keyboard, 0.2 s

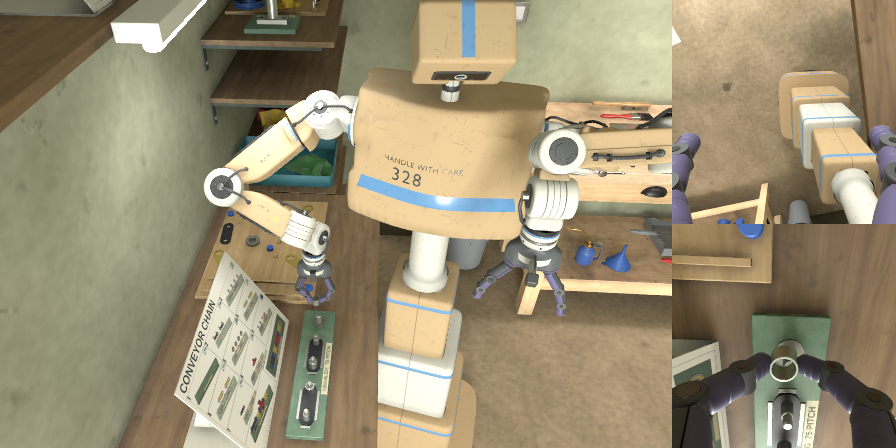R -61 1072 1007, 1 100 -1, 100 -1 -7, 16, tips 0 -17 145, 0 16 146. L 334 717 666, 0 100 0, -96 0 29, 126, tips 0 75 146, 0 -74 147. Base. Camera 1160, 0 63 78, 100 0 0

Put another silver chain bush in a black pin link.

R> d1 s39 x15
